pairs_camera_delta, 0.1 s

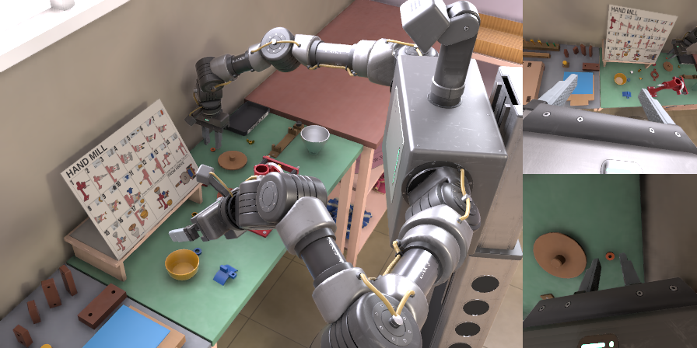R -159 -103 1945, 0 76 65, -86 -33 39, 34. L -115 83 1115, -55 16 82, 68 -47 56, 110. Base. Camera 1908, 0 -76 -65

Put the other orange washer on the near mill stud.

R: position x=+0 y=+11 z=+10 rotation rx=+0.0 ry=-0.2 rz=-0.1 | L: position x=+0 y=+0 z=+0 | base forward=+0 left=+0 turn_left=+0.0
